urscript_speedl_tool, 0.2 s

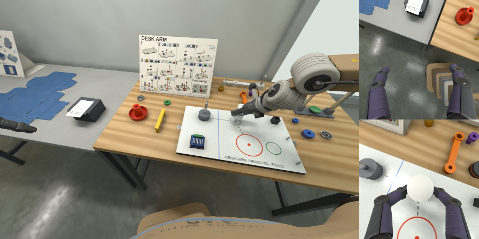R 270 429 409, -8 85 51, 99 0 16, 33, tips 0 -24 146, 0 25 146. L -420 242 167, -6 96 29, 98 0 22, 126, tips 0 75 146, 0 -74 147. Base. Head -13 49. Camera 1321, 0 75 66, 100 0 0

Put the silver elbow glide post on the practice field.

speedl(in_tool([-0.020, -0.008, 0.036, 0.00, 0.00, 0.00]), a=5) # right
rq_move(219) # right
set_thumb([0.000, 0.000, 0.000]) # right
set_index([0.000, 0.000, 0.000]) # right
speedl(in_tool([0.000, 0.000, 0.000, 0.00, 0.00, 0.00]), a=5) # left
rq_move(0) # left
set_thumb([0.000, 0.000, 0.000]) # left
set_index([0.000, 0.000, 0.000]) # left
set_base([0.000, 0.000, 0.00])
set_head([0.00, 0.00])
